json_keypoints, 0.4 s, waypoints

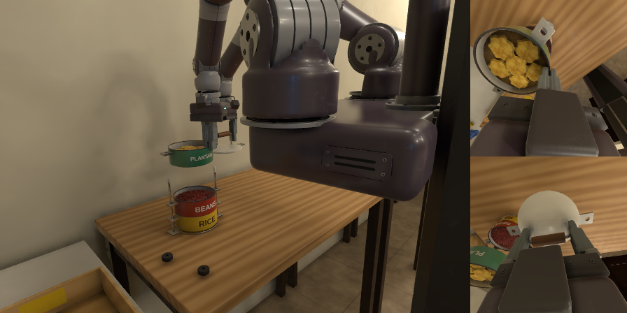R 572 -207 231, 0 0 -100, -12 -99 0, 77. L 455 -29 259, 2 1 -100, -91 -42 -2, 4. Base. Camera -151 535 444, 65 -72 -26, -75 -66 -3
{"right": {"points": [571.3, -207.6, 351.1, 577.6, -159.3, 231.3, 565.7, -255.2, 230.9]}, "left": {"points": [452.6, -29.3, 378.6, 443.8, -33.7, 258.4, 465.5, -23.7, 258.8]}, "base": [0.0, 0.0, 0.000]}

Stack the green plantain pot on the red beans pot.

{"right": {"points": [570.7, -207.0, 352.2, 576.5, -163.6, 232.3, 565.8, -249.6, 232.0]}, "left": {"points": [447.9, -28.9, 330.7, 441.6, -32.1, 210.5, 459.8, -23.8, 211.0]}}
